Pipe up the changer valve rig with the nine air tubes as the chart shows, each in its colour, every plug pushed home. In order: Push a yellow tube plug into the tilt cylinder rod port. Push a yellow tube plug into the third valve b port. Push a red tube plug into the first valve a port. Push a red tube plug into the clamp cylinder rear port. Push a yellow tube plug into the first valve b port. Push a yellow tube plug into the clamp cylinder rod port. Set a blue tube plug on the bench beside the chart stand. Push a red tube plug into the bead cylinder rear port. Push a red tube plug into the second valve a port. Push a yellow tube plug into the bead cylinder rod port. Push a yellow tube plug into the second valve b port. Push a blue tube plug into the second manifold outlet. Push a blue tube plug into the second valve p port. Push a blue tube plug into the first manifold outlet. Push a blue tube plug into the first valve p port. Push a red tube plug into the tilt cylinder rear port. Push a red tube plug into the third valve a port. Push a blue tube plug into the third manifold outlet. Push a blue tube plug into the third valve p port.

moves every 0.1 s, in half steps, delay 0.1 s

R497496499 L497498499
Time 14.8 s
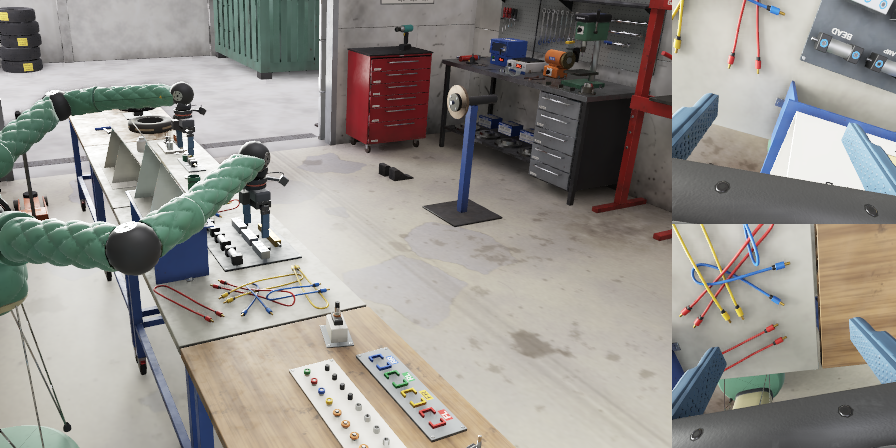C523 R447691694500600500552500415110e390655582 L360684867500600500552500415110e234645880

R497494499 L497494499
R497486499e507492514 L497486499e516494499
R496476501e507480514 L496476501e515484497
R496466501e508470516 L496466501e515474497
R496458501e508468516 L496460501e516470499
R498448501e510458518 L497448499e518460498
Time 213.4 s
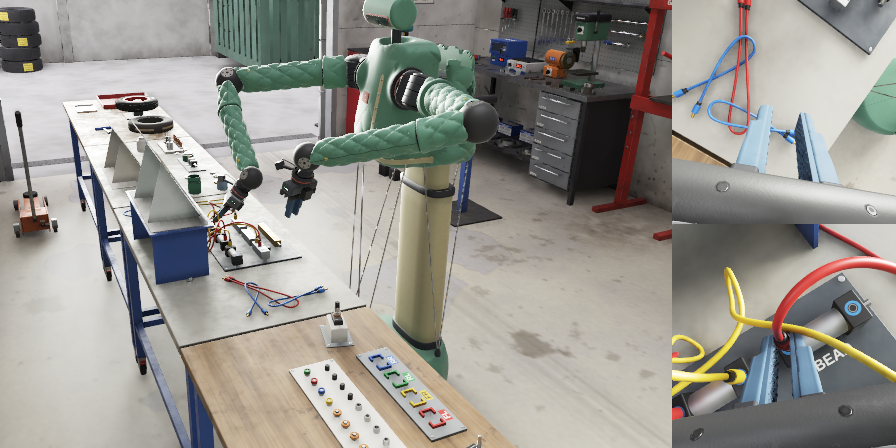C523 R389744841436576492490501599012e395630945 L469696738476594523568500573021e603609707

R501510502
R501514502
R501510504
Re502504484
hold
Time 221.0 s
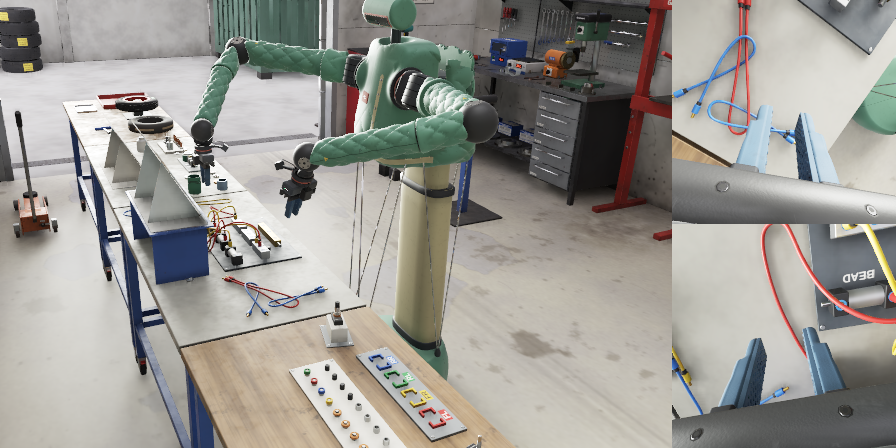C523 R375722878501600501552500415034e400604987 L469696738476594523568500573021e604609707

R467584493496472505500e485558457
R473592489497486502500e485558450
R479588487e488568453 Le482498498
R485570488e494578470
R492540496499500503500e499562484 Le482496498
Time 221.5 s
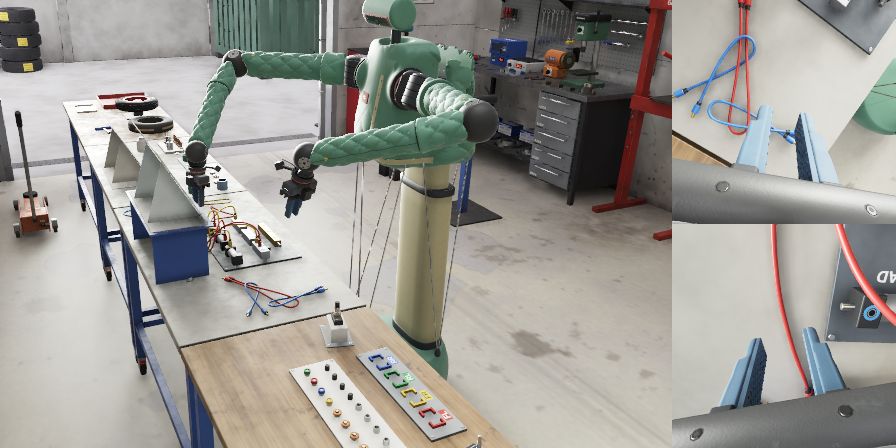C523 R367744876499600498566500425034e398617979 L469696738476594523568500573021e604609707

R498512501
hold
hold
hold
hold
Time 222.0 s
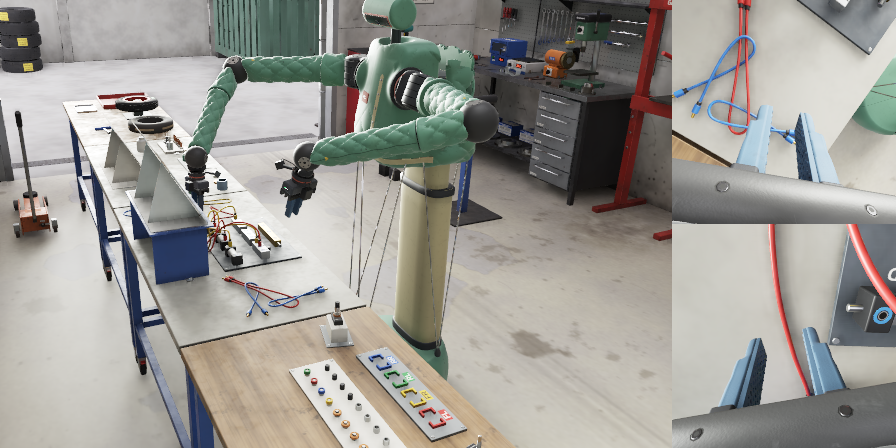C523 R367747875497600498566500425034e398623979 L469696738475594523568500573021e604609707

hold
R499500503
hold
hold
hold
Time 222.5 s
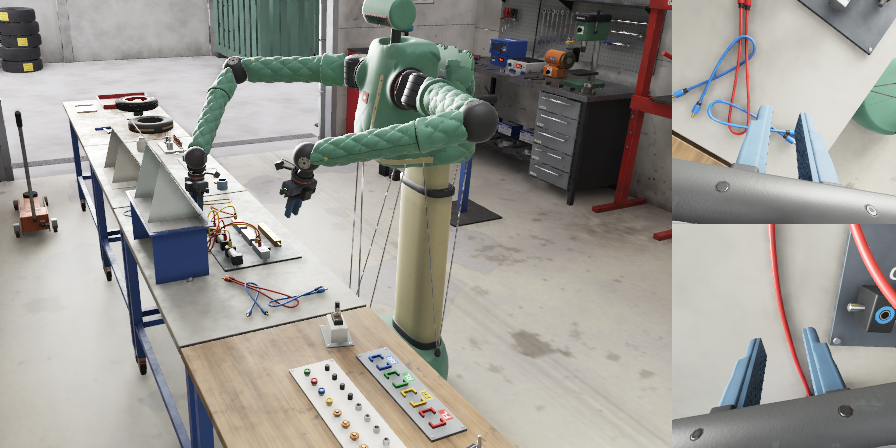C523 R366748875498600498566500425034e398624979 L469696738476594523568500573021e604609707

R499518498500500500488
R495538496
R495552496
R494552499
R498544501e498530472
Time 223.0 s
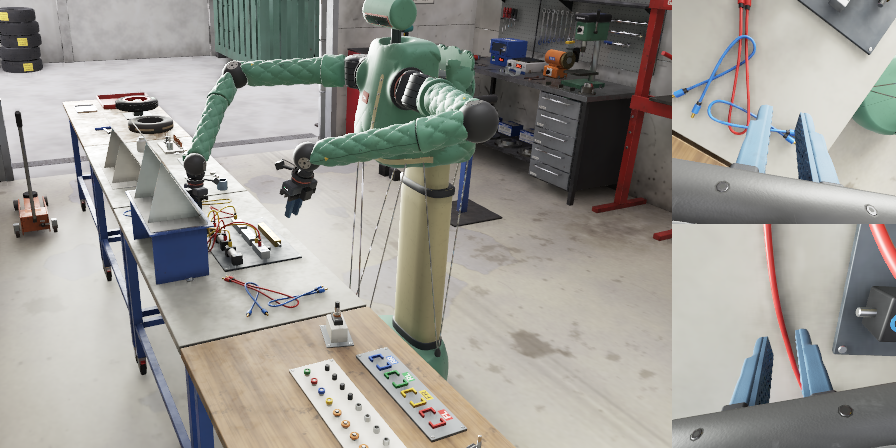C523 R365756874498600498566500425022e397628976 L469696738476594523568500573021e604609707

R501530502
R503512501498500501500
hold
hold
R499498503500500500484
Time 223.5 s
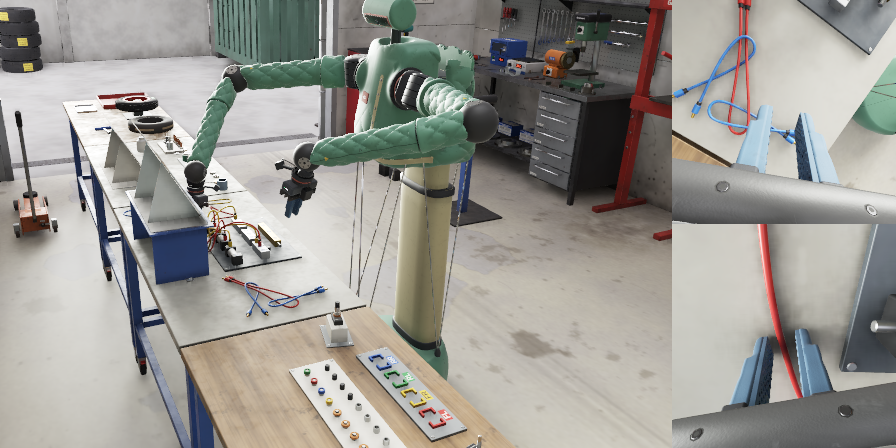C523 R365762874498600498566500425022e397632974 L469696738476594523568500573021e604609707

R499498503
hold
hold
hold
hold
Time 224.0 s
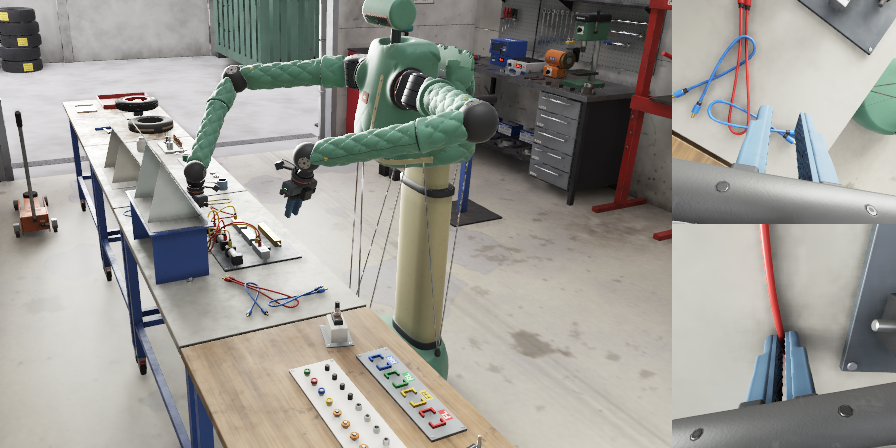C523 R365762874498600498566500425005e397632974 L469696738476594523568500573021e604609707

hold
hold
R502496503
hold
hold
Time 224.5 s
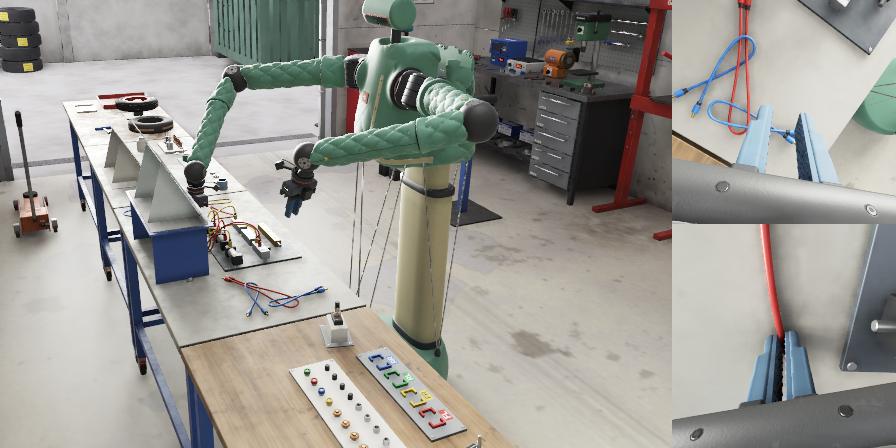C523 R365762874498600498566500425005e397632974 L469696738476594523568500573021e604609707

hold
R502480503500500500490
R502460503
R499442503
R501432502e499470506
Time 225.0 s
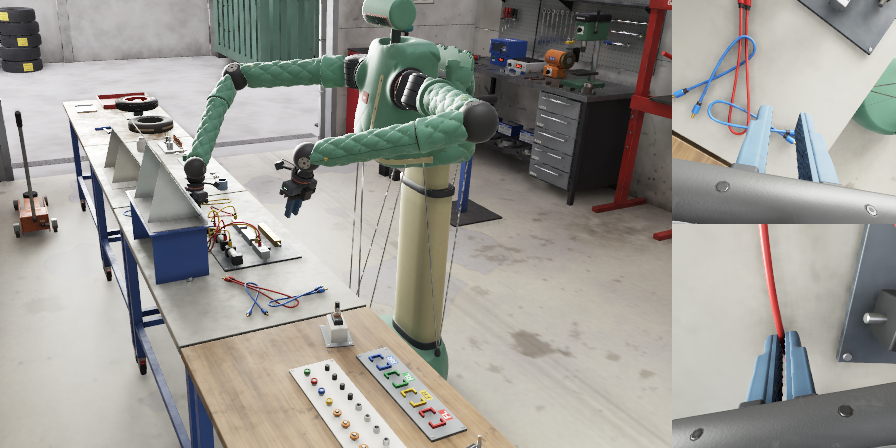C523 R365757874498600498566500425004e397630975 L469696738476594523568500573021e604609707

R503424505e499464506
R507418507e501462512
R516410513499502498500e504460524
R529400519501506497500e506458527
R549390520506514494500e507452524
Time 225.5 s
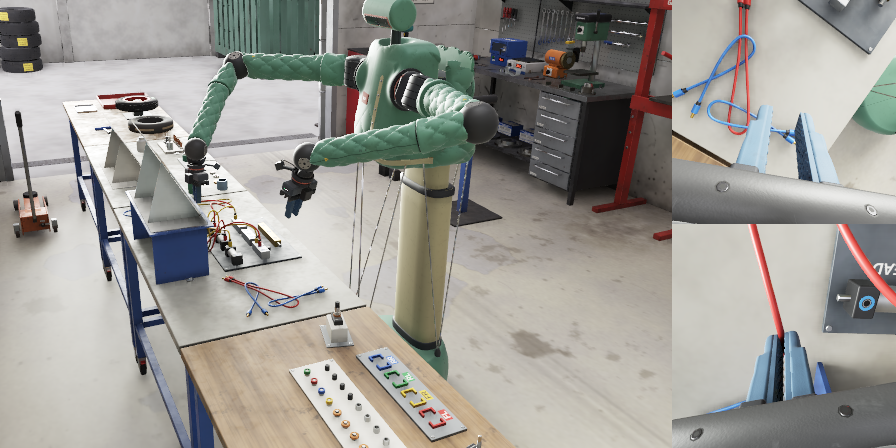C523 R367736875498600498565500424004e398619982 L469696738476594523568500573021e604610707

R566392516509522489500e506454516
R582396510512532482500e504454507
R589398503513540477500e502460496
R593400498512544475500e502464492
R590408495511546473500e502472496
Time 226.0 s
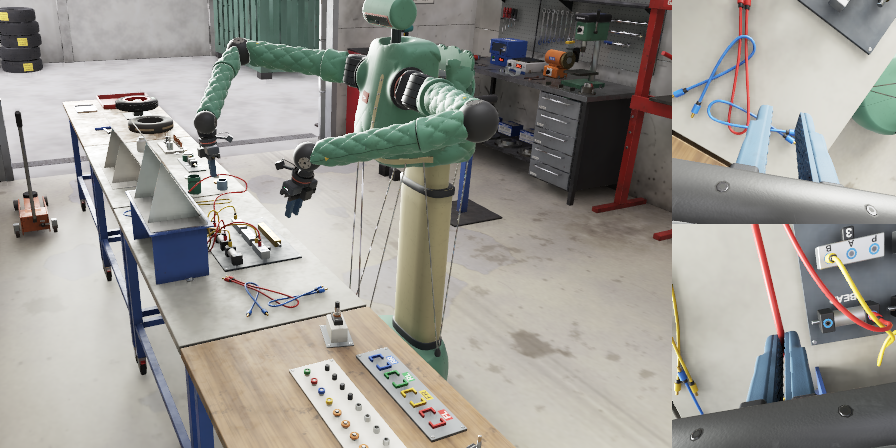C523 R388707877513599506540500408004e401603990 L469696738476594523568500573021e604609707

R584424492510546472500e500484493
R576444485506546469500e498494489
R568464476503548469500
R560480471502548470500
R556486469499548469500
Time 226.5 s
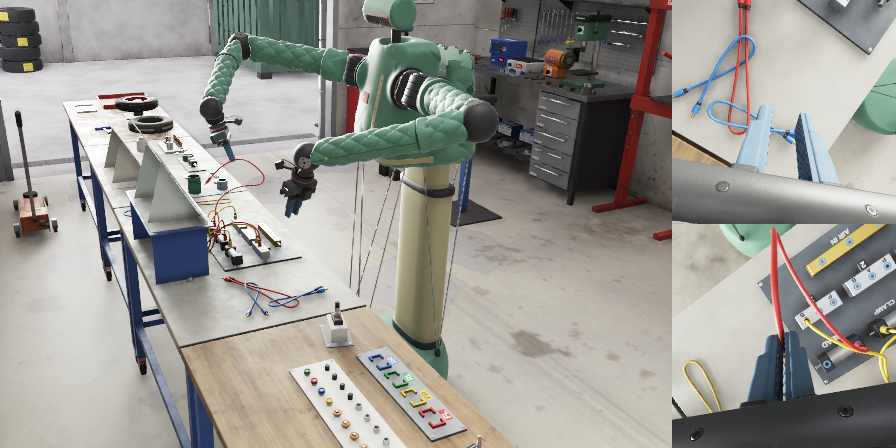C523 R407694872539592499498500400004e402601991 L469696738476594523568500573021e603609707

R556486469496548469500e498532504
R556486469494548470500e501528512
R555484468490548471500e503530515
R556484465488550472500
R551484465485550474500
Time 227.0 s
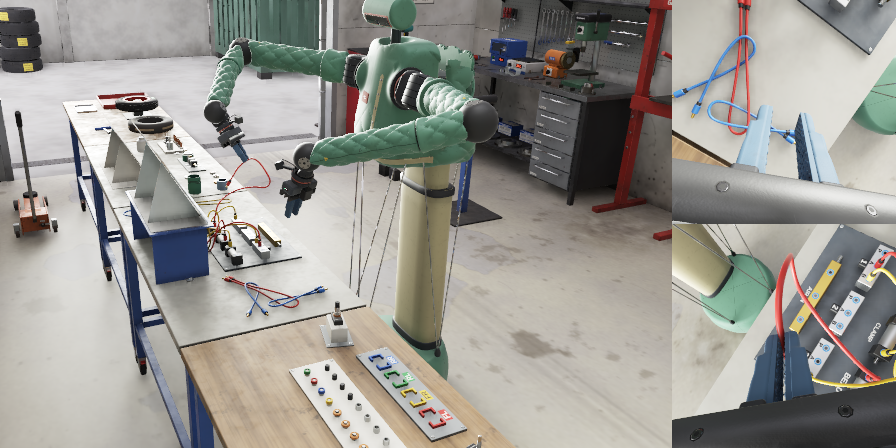C523 R420691864555580477461500408004e403606996 L469696738476594523568500573021e604609707

R549486465483548475500e510538532
R546490464482548476500e510540529
R541500460478548478500e510544525
R534514458477550480500e508554519 Le482502498
R525530454475550481500e504562507
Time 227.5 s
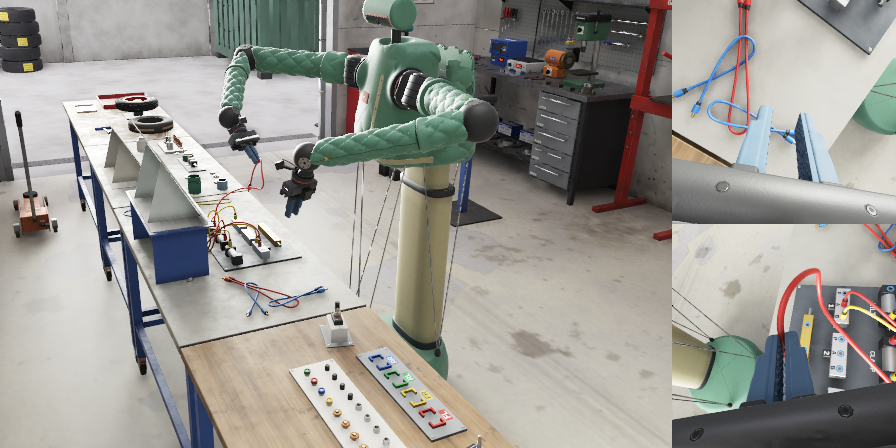C523 R431690853553562442426500433004e406615999 L469696738476594523568500573021e603609707

R518540454474546483500e502570499
R512542461477542487500
R509532470481534493500
R506518484489520498500
R504504495
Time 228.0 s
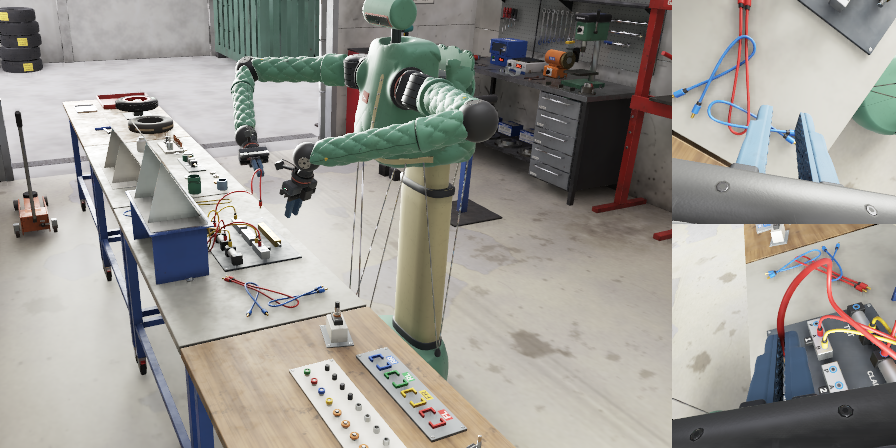C523 R435699843532543416407501464004e407629999 L469696738476594523568500573021e603609707

hold
R504498502498500501500
R502498503
hold
hold
hold
